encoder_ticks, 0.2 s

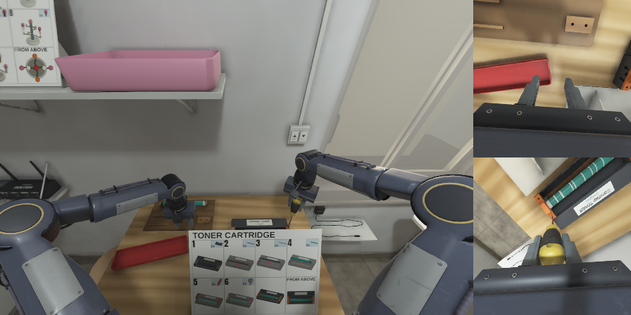R joints 17 30 27 91 -36 69 -125, 494 -237 210, 0 0 -100, 54 84 0, 32. L joints 38 47 58 103 -64 72 -134, 464 212 128, 0 0 -100, 1 -100 0, 42. Torso joints 535. Base. Camera 60 0 764, 81 0 -59, 0 -100 0
2243,2389,2360,3080,1640,2835,626,32,2485,2584,2711,3216,1325,2863,525,42,535,0,0,2048

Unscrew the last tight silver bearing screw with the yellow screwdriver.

2238,2382,2356,3078,1647,2841,651,0,2485,2584,2711,3217,1326,2863,525,42,535,0,0,2048
